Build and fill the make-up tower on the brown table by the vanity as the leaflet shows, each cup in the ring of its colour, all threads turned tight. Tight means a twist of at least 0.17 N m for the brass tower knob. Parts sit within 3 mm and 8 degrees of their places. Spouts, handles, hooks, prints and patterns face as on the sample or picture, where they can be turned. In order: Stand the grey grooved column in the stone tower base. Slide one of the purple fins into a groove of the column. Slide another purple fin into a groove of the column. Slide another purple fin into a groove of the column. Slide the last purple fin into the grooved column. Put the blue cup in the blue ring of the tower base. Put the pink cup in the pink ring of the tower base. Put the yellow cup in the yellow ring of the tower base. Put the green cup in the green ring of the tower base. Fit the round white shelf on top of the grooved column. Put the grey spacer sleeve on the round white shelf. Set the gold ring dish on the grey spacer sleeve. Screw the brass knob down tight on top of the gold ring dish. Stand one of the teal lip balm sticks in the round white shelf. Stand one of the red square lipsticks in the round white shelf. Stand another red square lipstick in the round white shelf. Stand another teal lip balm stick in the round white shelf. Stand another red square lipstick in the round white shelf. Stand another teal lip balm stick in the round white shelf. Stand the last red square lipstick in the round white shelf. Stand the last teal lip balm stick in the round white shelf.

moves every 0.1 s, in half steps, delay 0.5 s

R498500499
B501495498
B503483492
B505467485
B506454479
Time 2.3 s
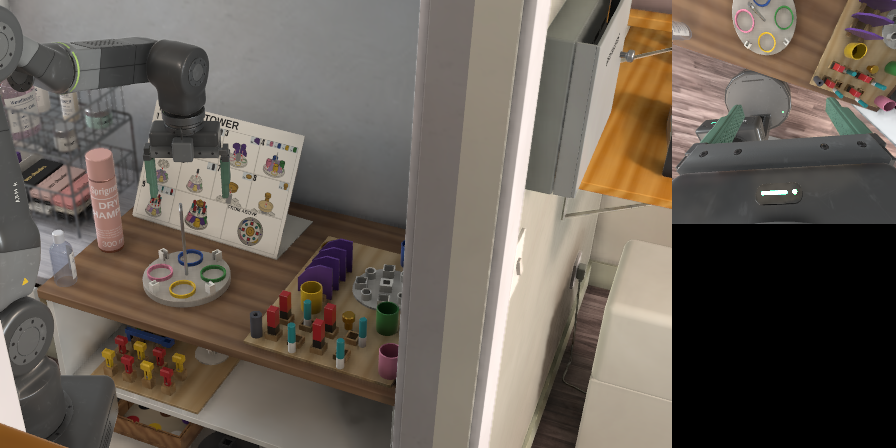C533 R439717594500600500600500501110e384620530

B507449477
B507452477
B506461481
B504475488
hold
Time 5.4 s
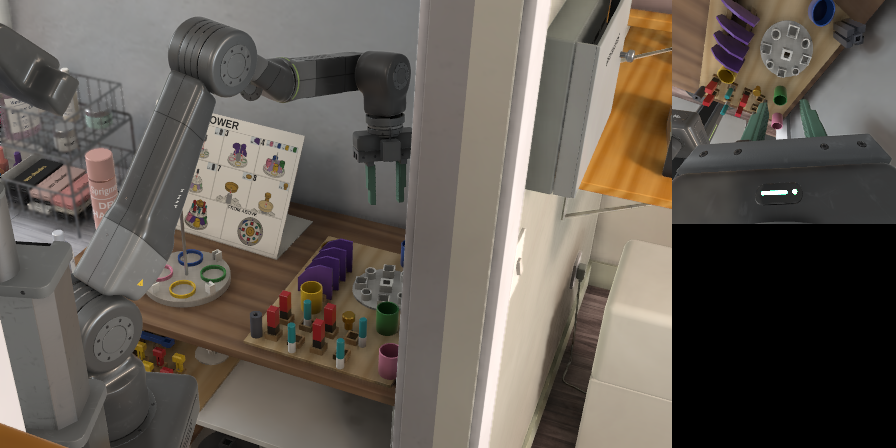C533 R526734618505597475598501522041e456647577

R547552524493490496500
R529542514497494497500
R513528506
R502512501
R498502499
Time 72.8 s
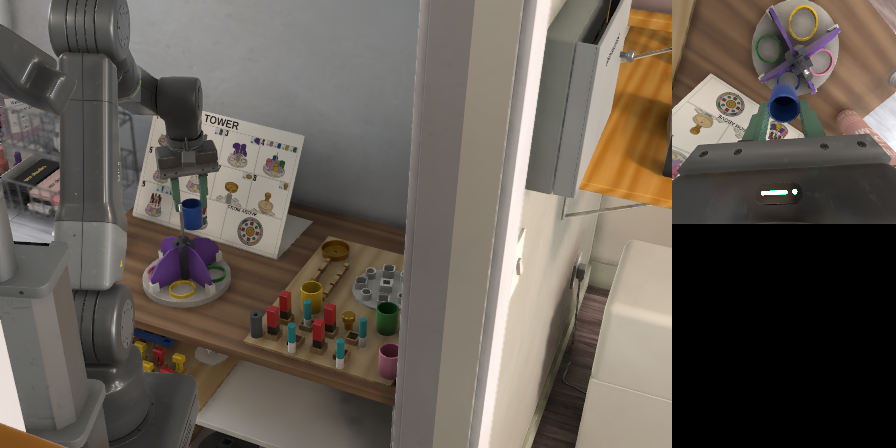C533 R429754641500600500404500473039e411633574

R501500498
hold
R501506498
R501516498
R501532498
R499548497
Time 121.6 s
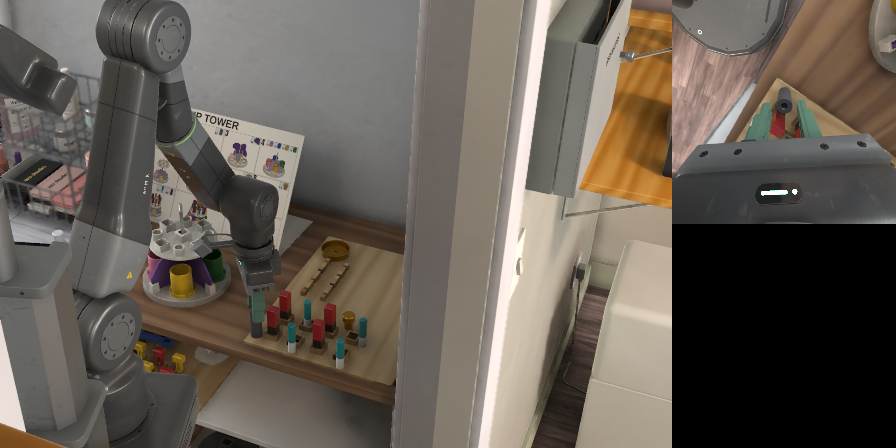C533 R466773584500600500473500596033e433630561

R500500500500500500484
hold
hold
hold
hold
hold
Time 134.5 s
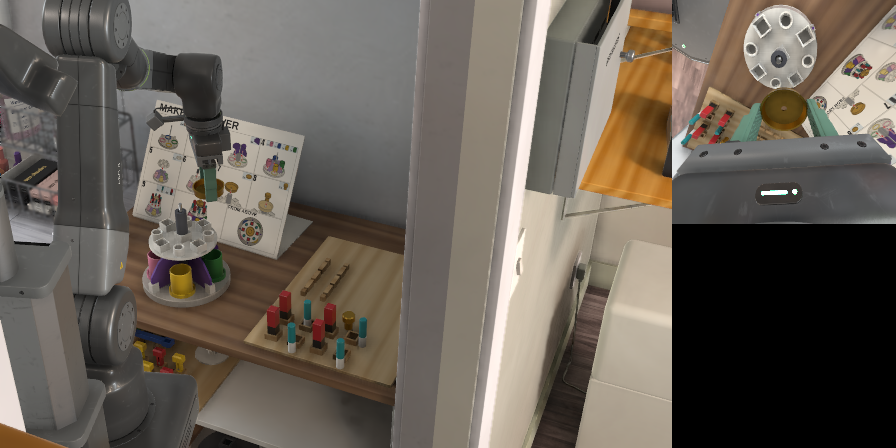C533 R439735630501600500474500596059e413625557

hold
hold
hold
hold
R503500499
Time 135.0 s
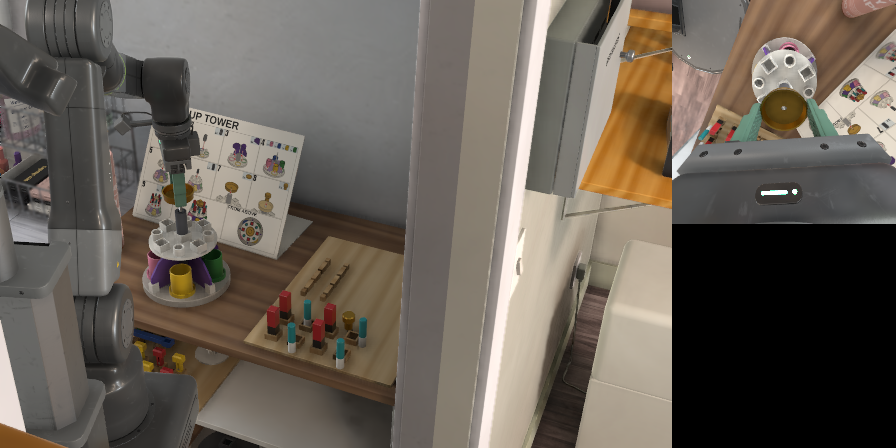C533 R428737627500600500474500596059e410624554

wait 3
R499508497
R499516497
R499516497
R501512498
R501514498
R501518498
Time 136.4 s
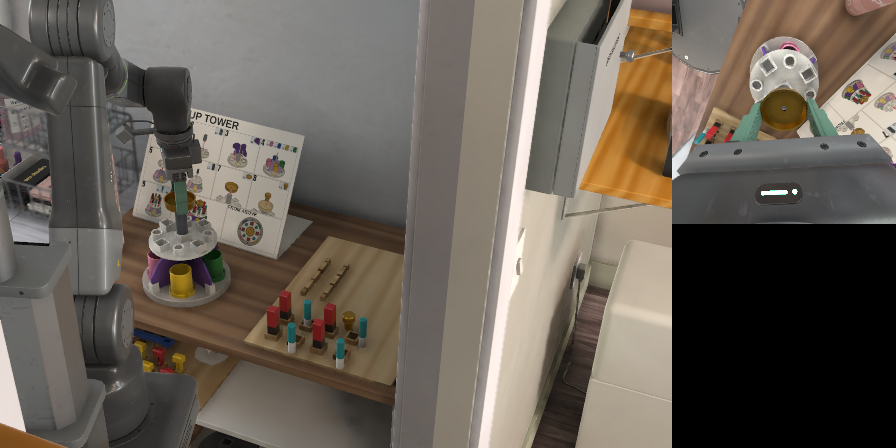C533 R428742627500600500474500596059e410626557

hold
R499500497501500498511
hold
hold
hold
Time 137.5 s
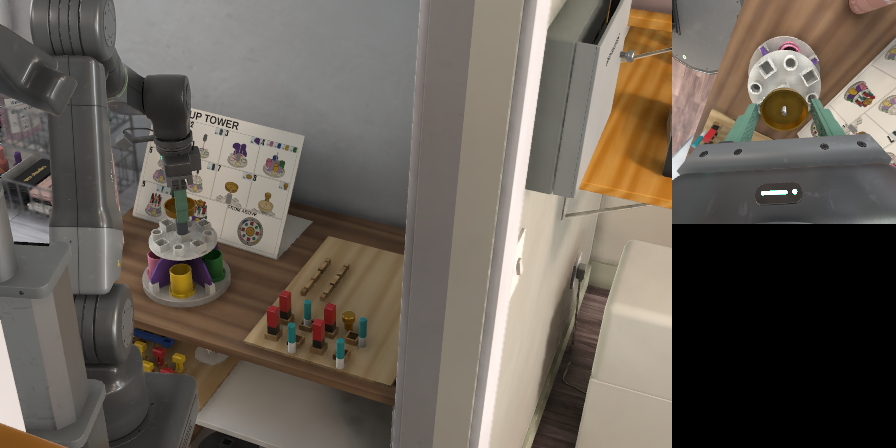C533 R428745627501600500474500596070e410626558

R513460492
R528456486
R554472472
R579492461500500500494
R591510457
R594522454500500500500
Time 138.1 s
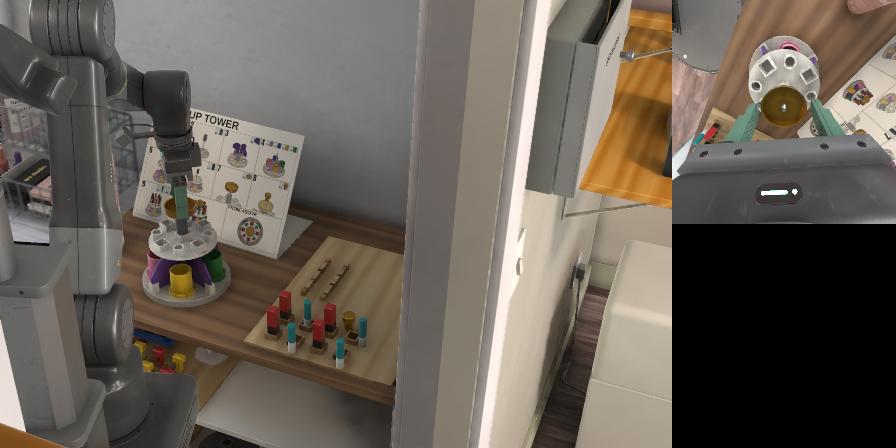C533 R428742627501600500474500596070e410625557

R594530454
R594532454500500500494
R591532455
R591534455499500497494
R591536455
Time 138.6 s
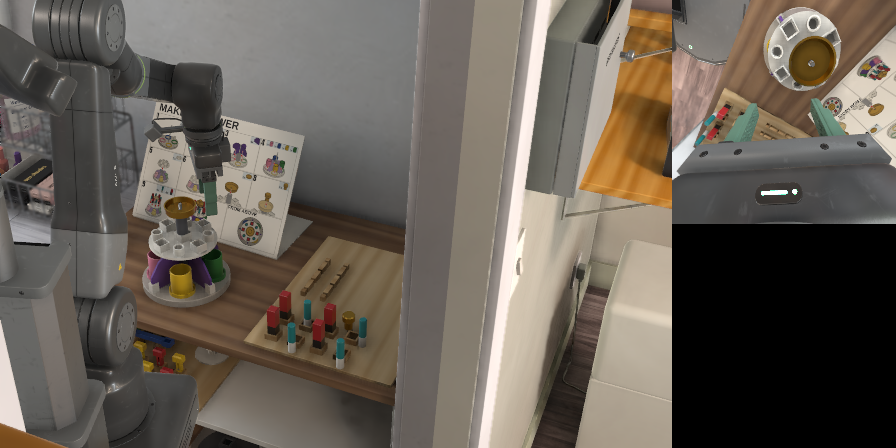C533 R445737619500600500474500596070e415623550

R591538457501500498494
R591540457
R588546458500500500494
R584552459
R579558461499500497494
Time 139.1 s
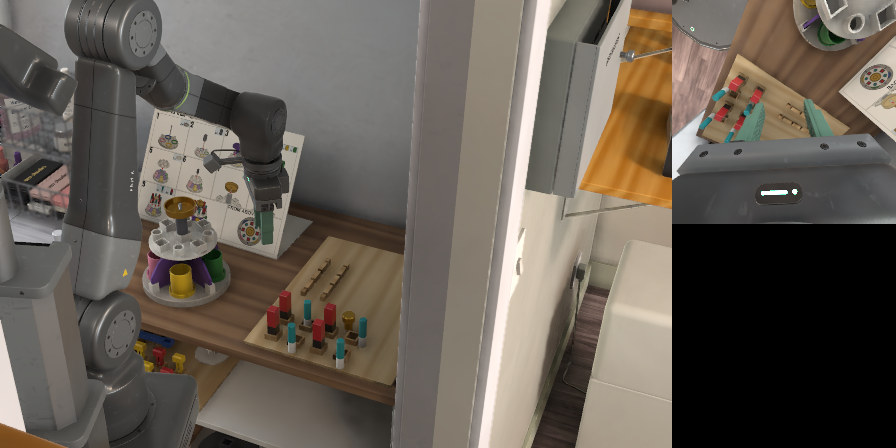C533 R474747605500600500474500596052e429627555

R563566469
R548568476
R526556486
R508538494
R501518498
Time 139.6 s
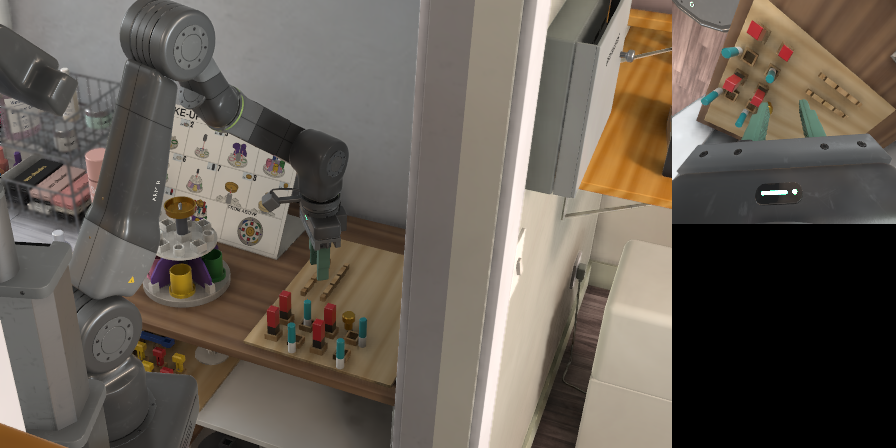C533 R496758595499600501474499597040e443632560

hold
hold
hold
hold
hold
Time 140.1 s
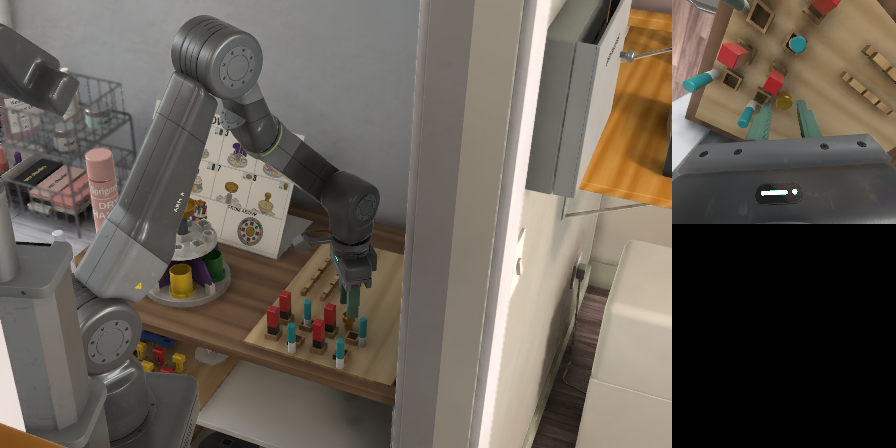C533 R507775589500600500474500596034e458641566

R496498499
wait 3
R498508499
R498518499
R500522500
R500520500
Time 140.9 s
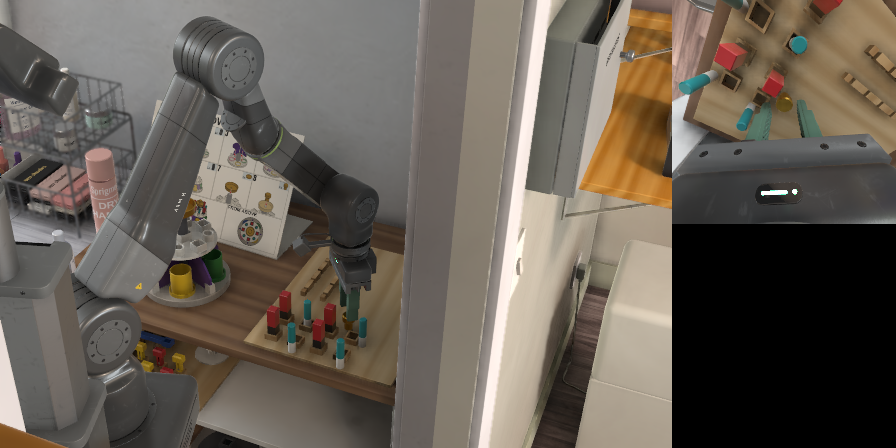C533 R507775589500600500474500596034e457641566

R498512499
hold
hold
R498498499500500500482
hold
hold
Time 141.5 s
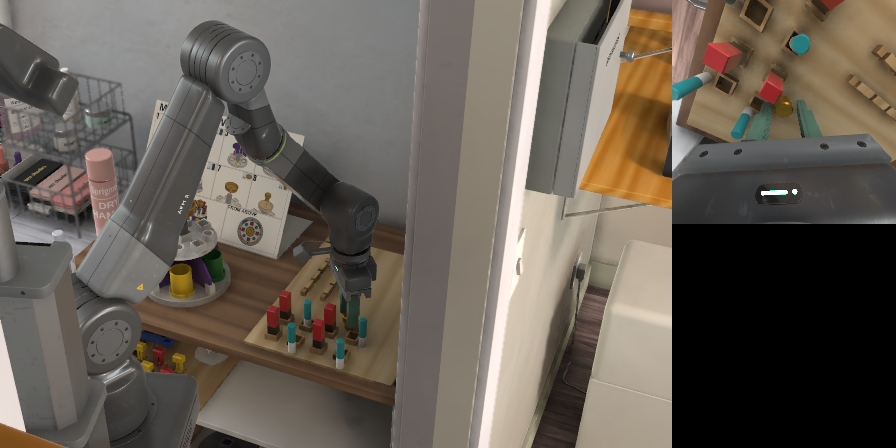C533 R508780589500600500474500596034e460644568

hold
hold
hold
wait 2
R499484497500500500490
R498464499
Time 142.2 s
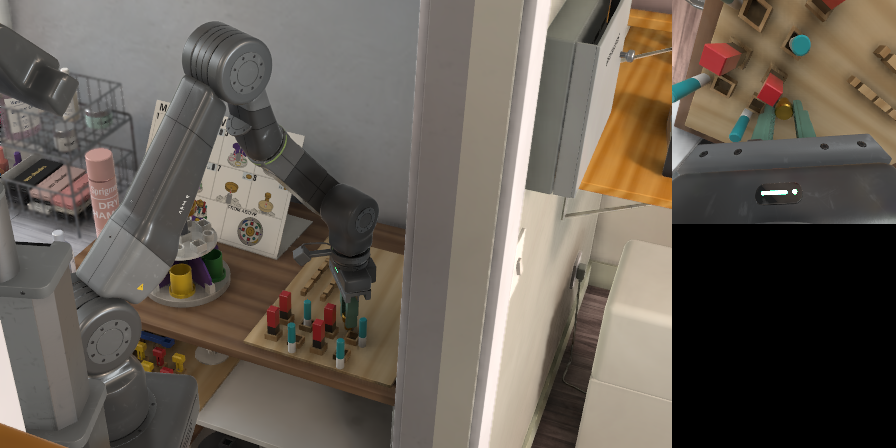C533 R507780589500600500474500596023e460644568

R493438502500498500500
R485418506500494500500
R466410514500486500500
R445414524500480500500
R430424531500474500500
R420436536500470500500
R415444539499468502500
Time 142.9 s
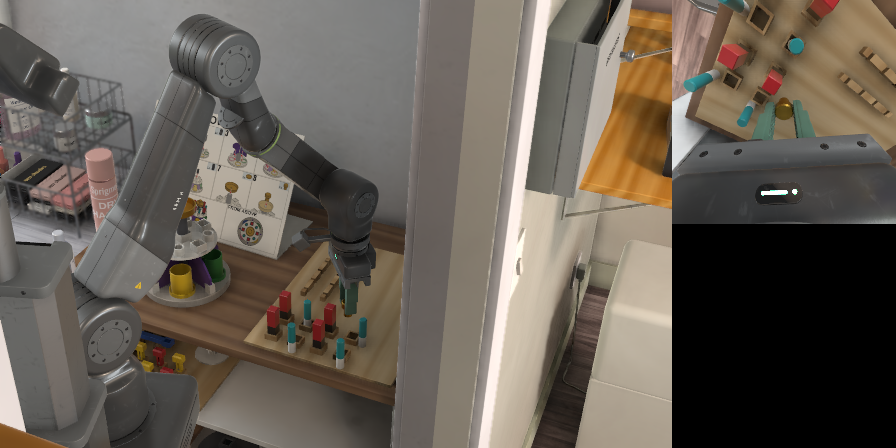C533 R506767590500600500472500596023e453638563

R412450540499466502500
R410456541502466501500
R407460542502466501500
R407464542499464502500
R407466544499464502500
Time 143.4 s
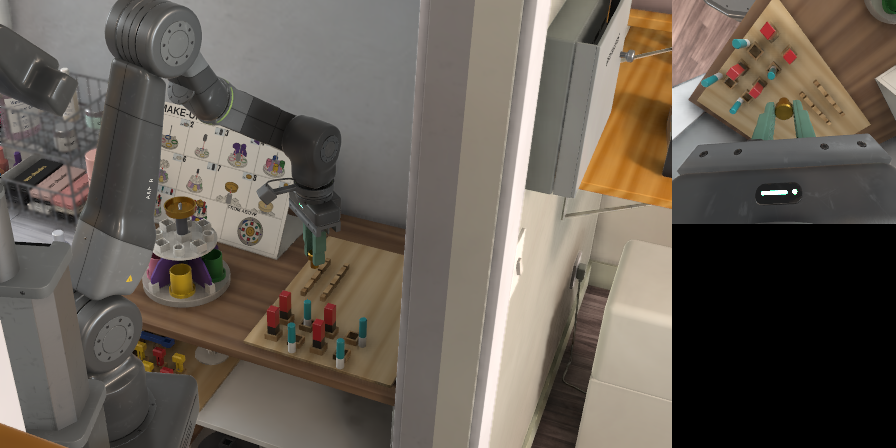C533 R487748599501600500448501586023e433628555

R407468544502464501500
R405470544502464501500
R404472545499464502500
R405478544499464502500
R410488541501466503500
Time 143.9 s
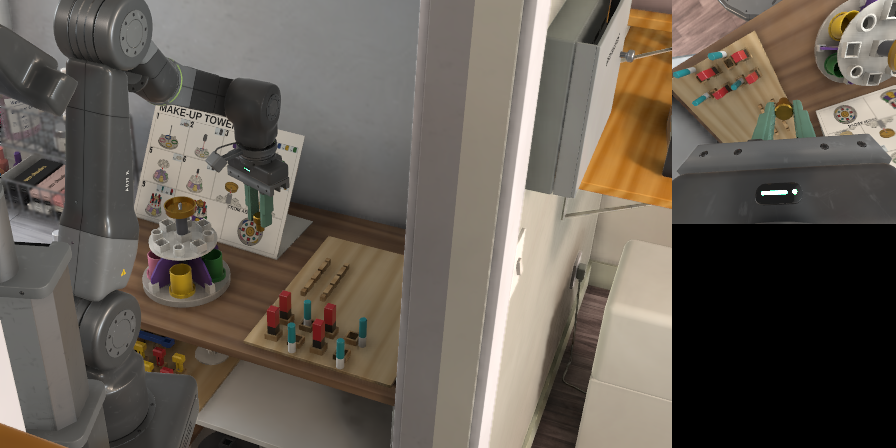C533 R464738610501600500425501566023e422624550

R421496539501468503500
R447510526500478500500
R472520514500490500500
R490514505
R497504501
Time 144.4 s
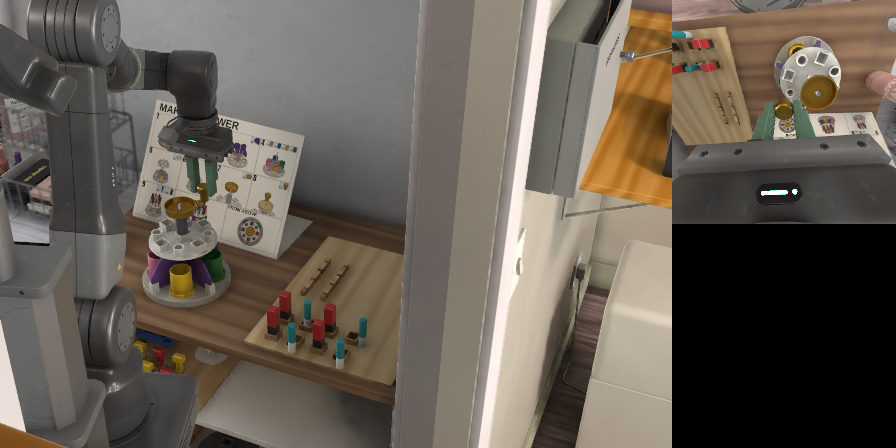C533 R438730622501600500407501536023e413623547

hold
hold
hold
hold
R501500498
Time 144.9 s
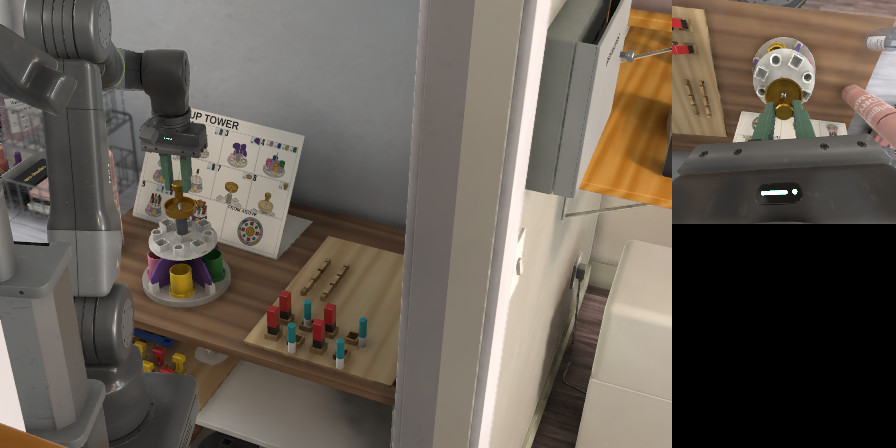C533 R428733627500600500403500523023e410624551

R501500496
hold
R501498498
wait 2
R501508498
R499516497
R498516499
R500510500
R501508498
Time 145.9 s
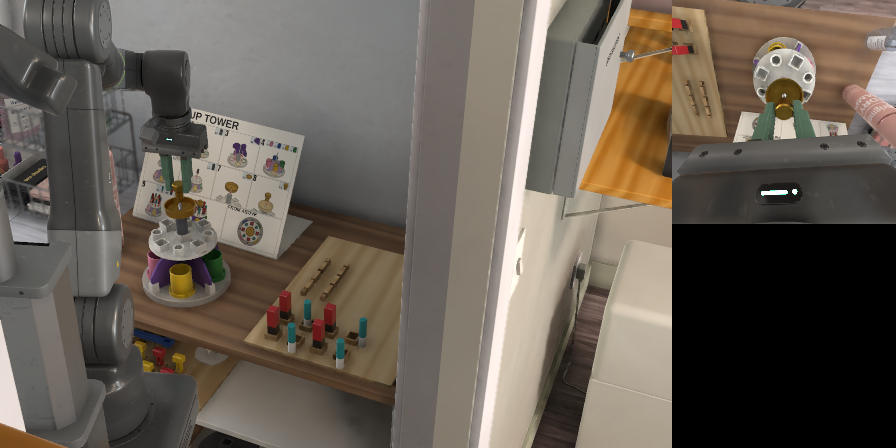C533 R428733627500600500403500523023e410624552

R501508498
R499508497
R499508497
hold
hold
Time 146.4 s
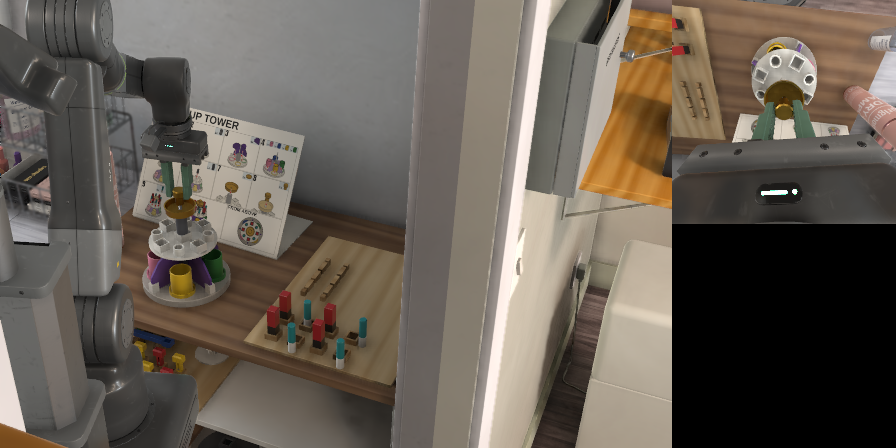C533 R428737627500600500403500523023e410624554

R501504498500546500500
R501504498500592500500
R501504498500608500500
R501504498500610500500
R501504498500610500500
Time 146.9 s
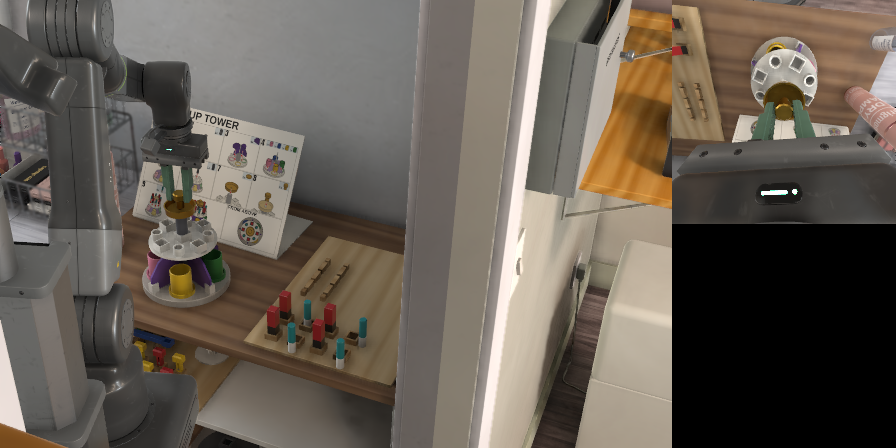C533 R428738627500600500403500523023e410625555

R501504498500610500500
R501502498500610500500
R501502498500610500500
R501502498500610500500
R501502498500610500500
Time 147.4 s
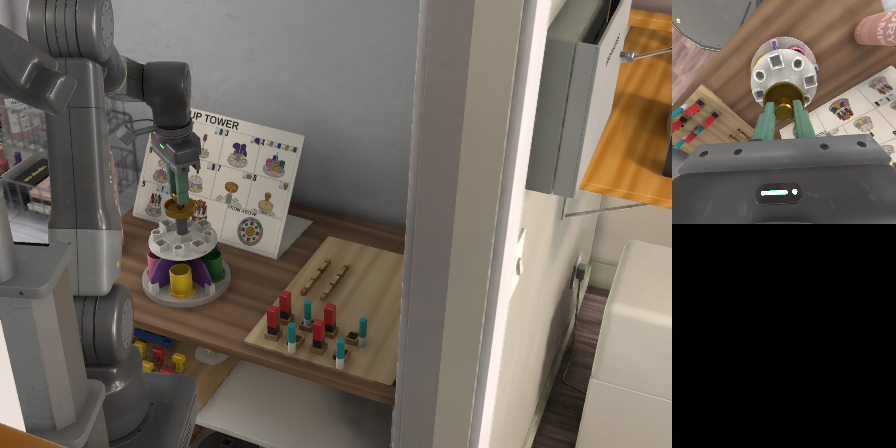C533 R428738627500600500455500589023e410625555

R501502498500610500500
R501502498500610500500
R501502498500610500500
R501502498500610500500
R501502498500610500500
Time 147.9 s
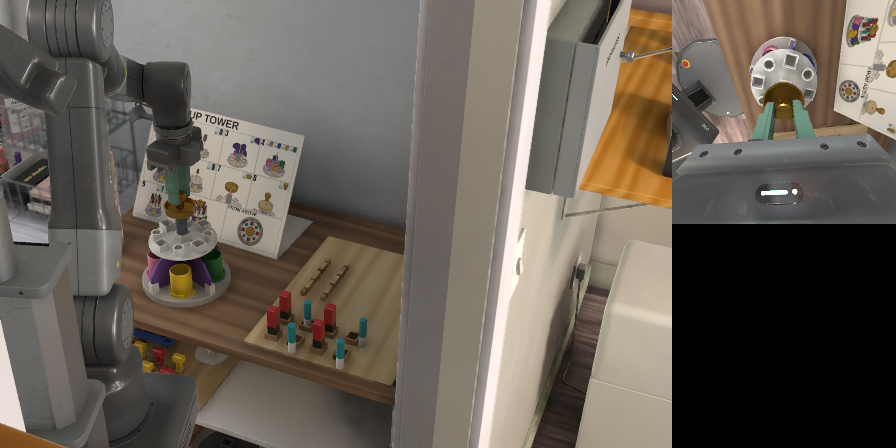C533 R428738627500600500554500584023e410625554

R501502498500610500500
R501502498500610500500
R501502498500610500500
R501502498500610500500
R501502498500610500500
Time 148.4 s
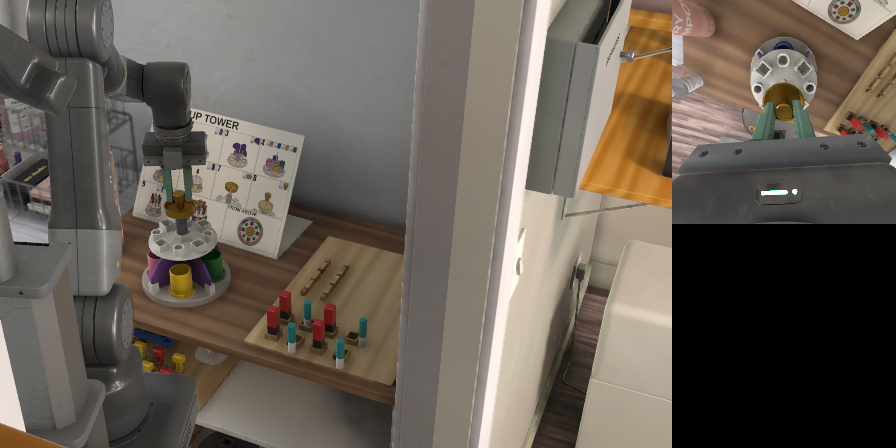C533 R428738627500600500599500485023e410625555

R501502498500610500500
R501502498500610500500
R501502498500610500500
R501502498500610500500
R501502498500610500500
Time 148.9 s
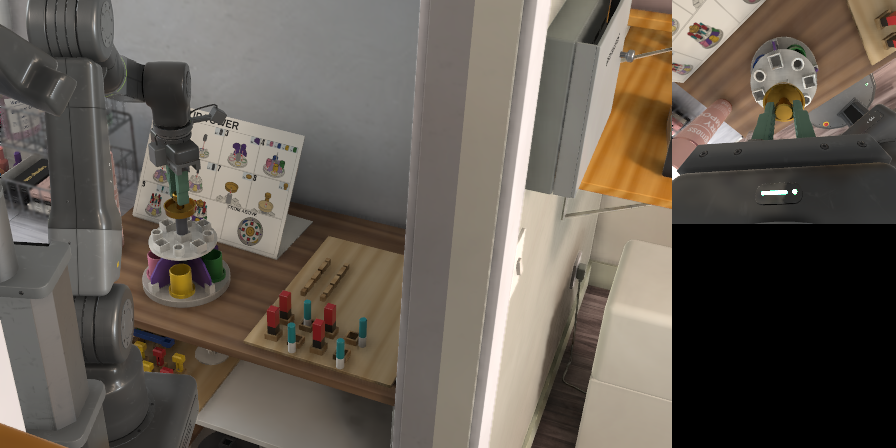C533 R428739627500600500536500407023e410625555

R501502498500610500500
R501502498500612500500
R501502498500604500500
R501502498500564500500
hold
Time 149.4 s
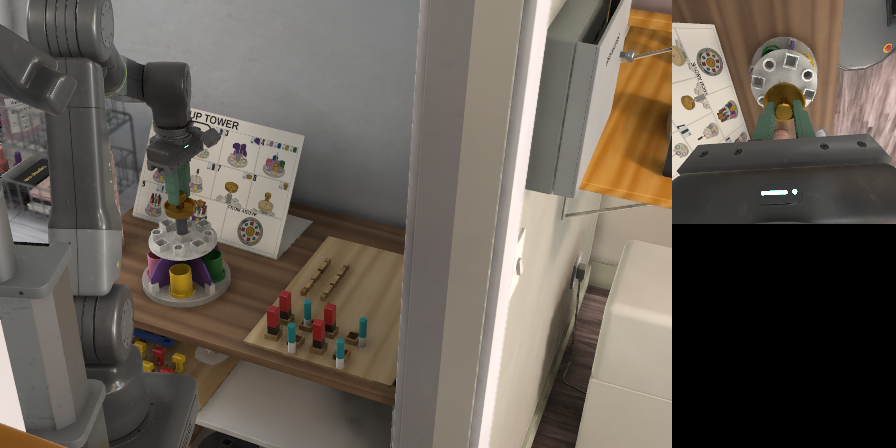C533 R428739627500600500446500416023e410625555

R501502498500504500500
hold
R501502498500500500510
R501500498500500500509
R501500498500492500500
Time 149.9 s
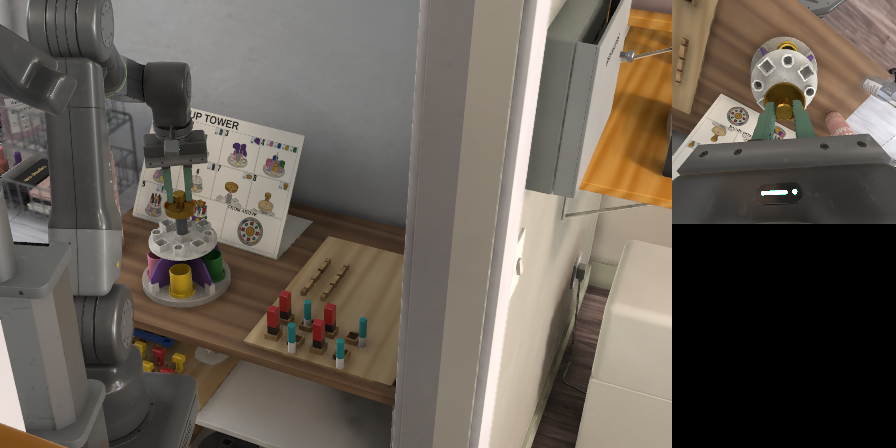C533 R428739627500600500402500481023e410625555

R501500498500454500500
R498498499500412500500
R498498499500394500500
R501498498500392500500
R501500498500392500500
R501500498500392500500
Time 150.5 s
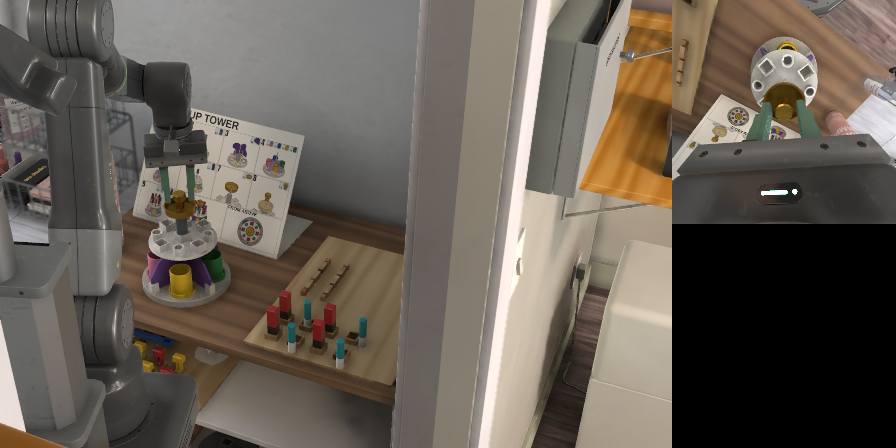C533 R428739627500600500403500474032e410625555

R501500498500392500500
R501498498500392500500
R498498499499392502500
R498498499499390502500
R501500498500390500500
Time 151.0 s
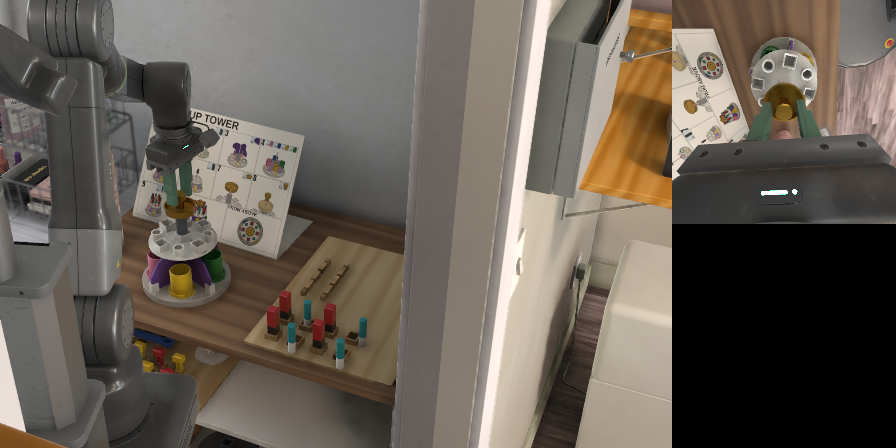C533 R428739627500600500470500405032e410625555

R501500498502392501500
R501500498500392500500
R501498498500392500500
R498498499500392500500
R498498499500392500500
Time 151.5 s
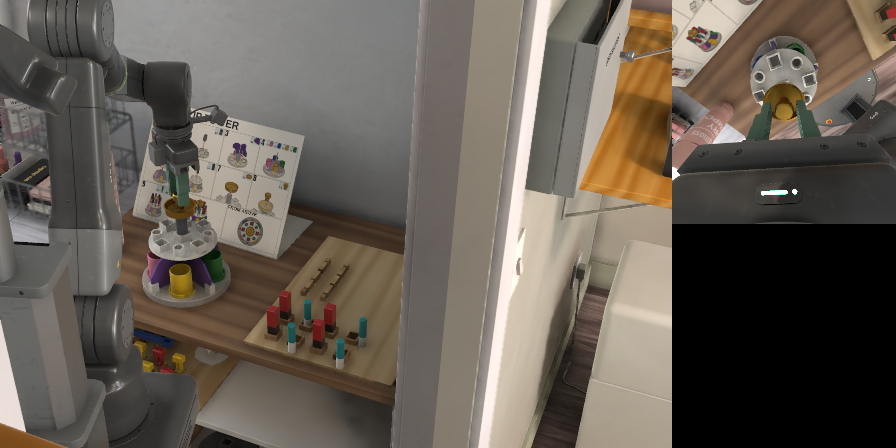C533 R428739627500600500560500420032e410625555

R501500498500390500500
R501500498502390501500
R501500498502392501500
R501498498500392500500
R500498500500392500500
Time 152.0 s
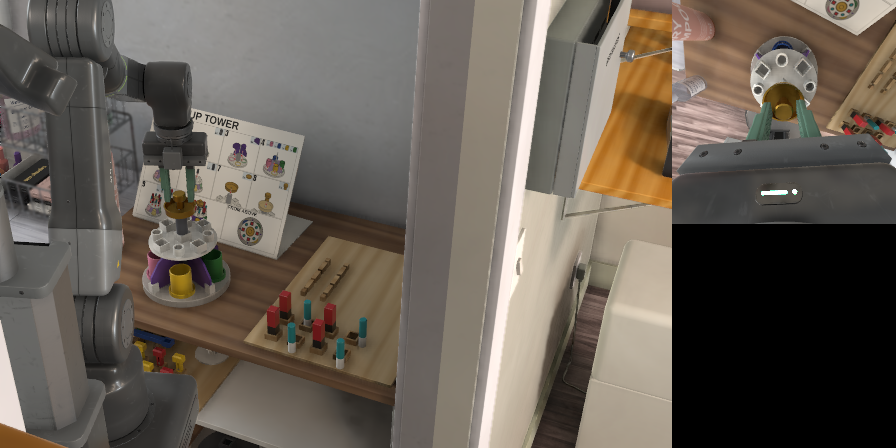C533 R428739627500600500598500521032e410625555

R498500499500392500500
R499500497500390500500
R501498498502390501500
R501498498502392501500
R501500498500392500500
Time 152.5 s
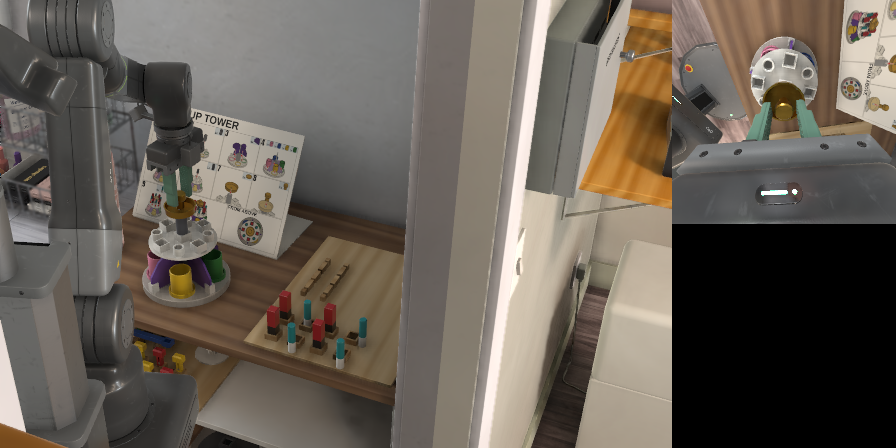C533 R428739627500600500530500595032e410625555

R498500499500392500500
R498498499502400501500
R501498498502438501500
R501500498500478500500
hold
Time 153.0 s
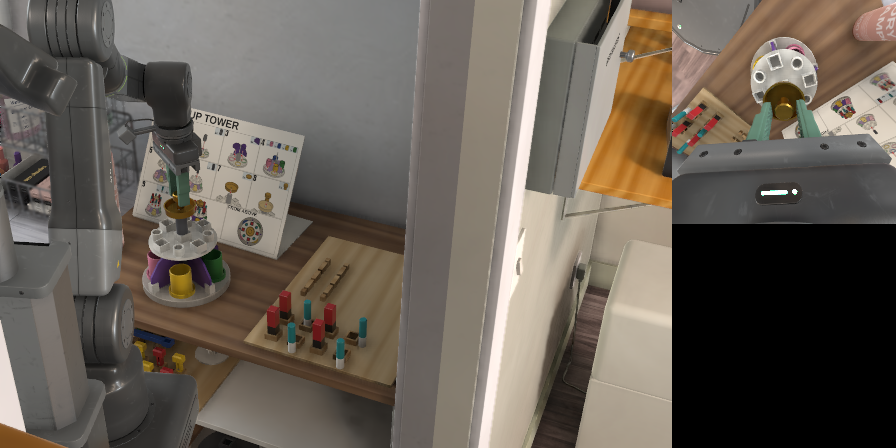C533 R428739627499600500441500580032e410625555

R500498500500500500483
R501498498
hold
hold
hold
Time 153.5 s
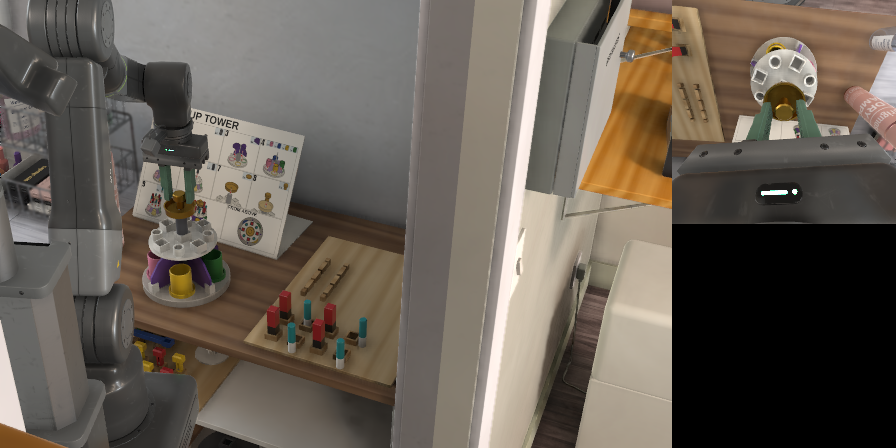C533 R428739627500600500403500523032e410625555

hold
R501500498500504500500
R501500498500516500500
R501502498500534500500
R501502498500566500500
R501502498500592500500
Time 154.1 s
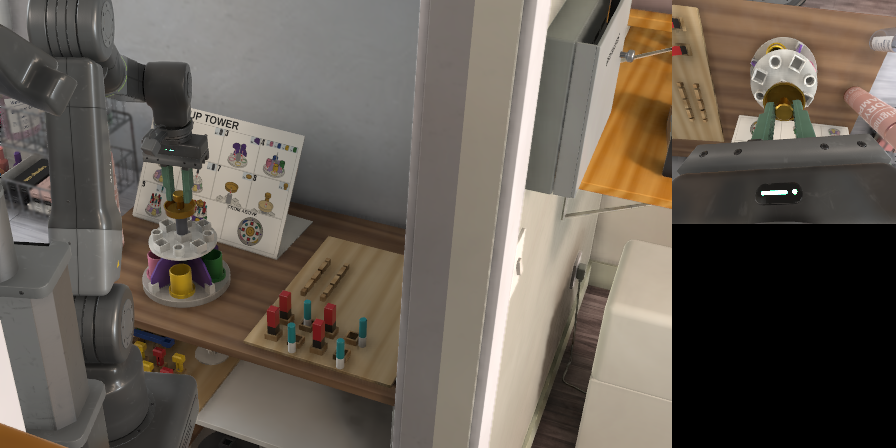C533 R428739627500600500403500523023e410625555

R501502498500604500500
R501502498500606500500
R501502498498606499500
R501502498498608499500
R501502498500608500500
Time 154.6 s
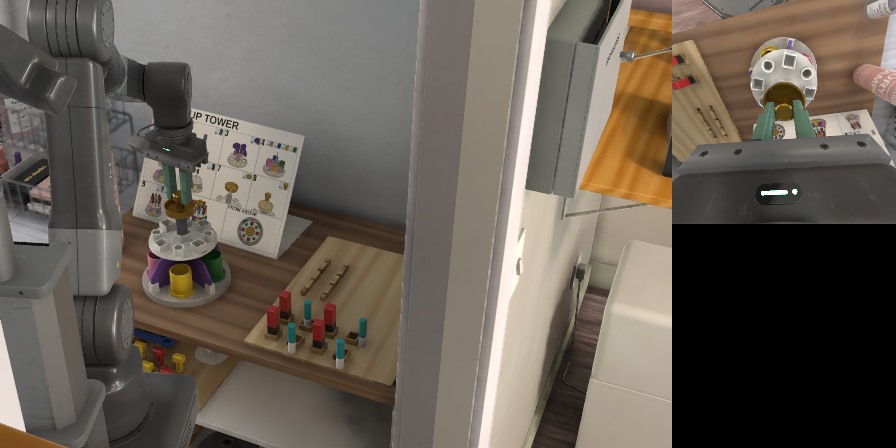C533 R428739627499600500419500558023e410625555

R501502498498606499500
R501502498498606499500
R499500497500608500500
R499500497500608500500
R501500498497606501500
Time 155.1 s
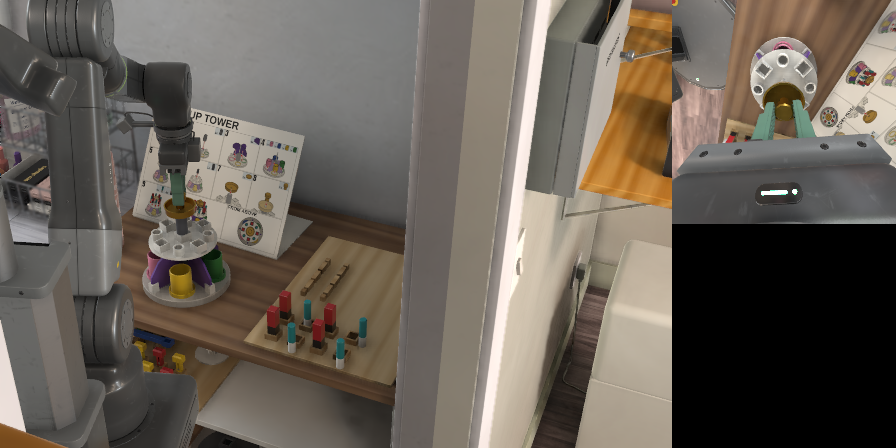C533 R428739627500600500517500599023e410625555

R501500498499606502500
R501500498500606500500
R498500499500606500500
R498500499500606500500
R498500499500606500500
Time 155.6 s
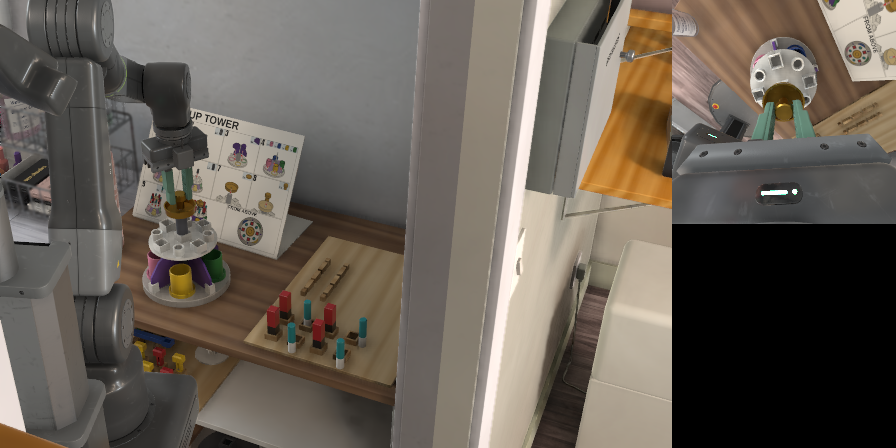C533 R428739627500600500589500546023e410625554

R501500498500606500500
R501500498500606500500
R501500498500606500500
R499500497500606500500
R498500499500606500500
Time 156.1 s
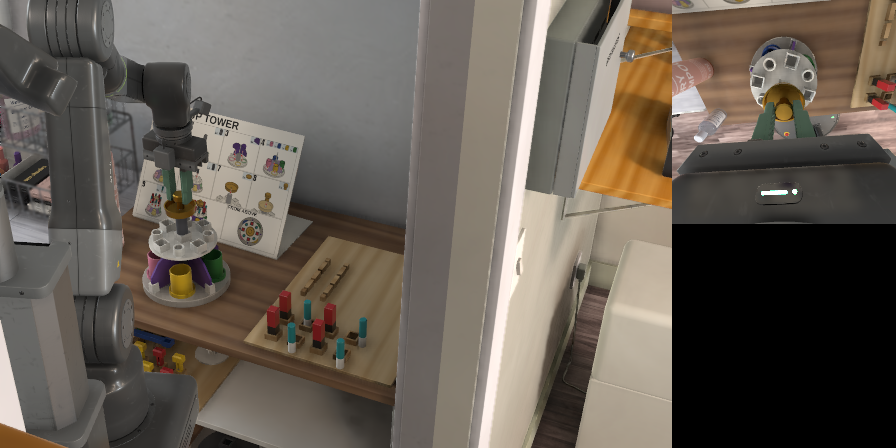C533 R428739627500600500586500449023e410625555

R498500499500606500500
R501500498500606500500
R501500498500606500500
R501500498500606500500
R499500497500606500500
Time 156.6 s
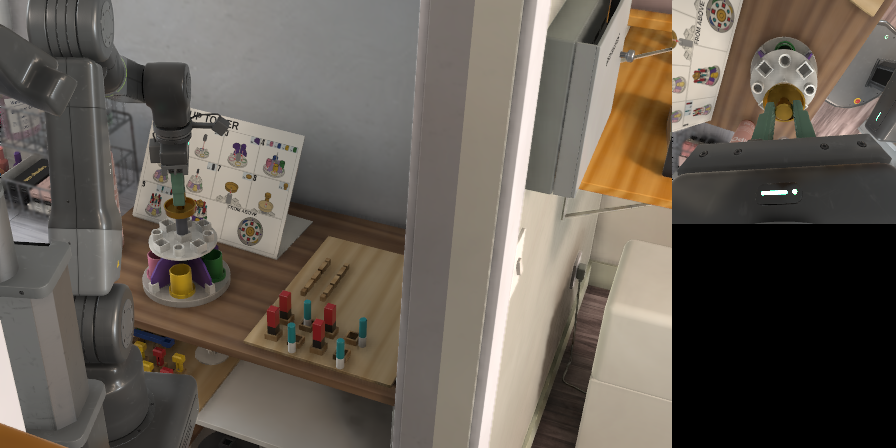C533 R428739627500600500501500400023e410625555

R499500497500598500500
R499500497500560500500
R501500498500522500500
hold
hold
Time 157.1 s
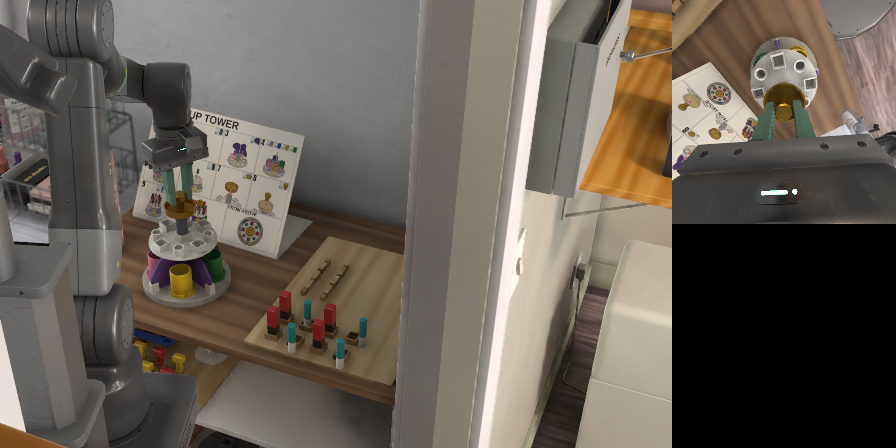C533 R428739627500600500415500447023e410625555

R498500499500500500510
R498500499500500500509
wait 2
R501498498
R501498498
R501498498500492500500
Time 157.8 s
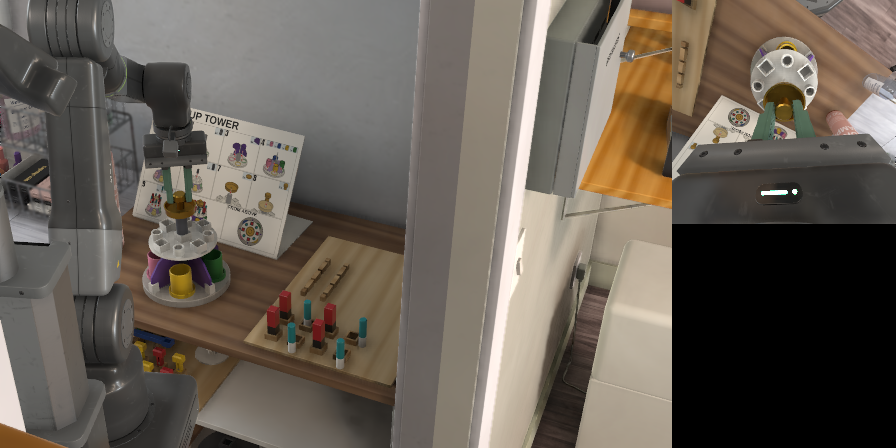C533 R428739627500600500402500482023e410625555

R500500500500452500500
R500500500500412500500
R501498498500396500500
R499498497500392500500
R499500497500390500500
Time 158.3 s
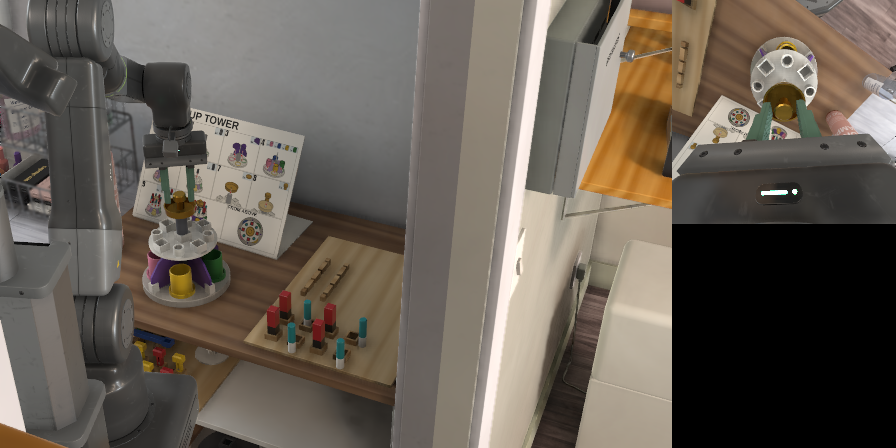C533 R428739627500600500402500481032e410625555

R501500498500390500500
R501498498499392502500
R501498498499392502500
R500500500502392501500
R500500500502392501500
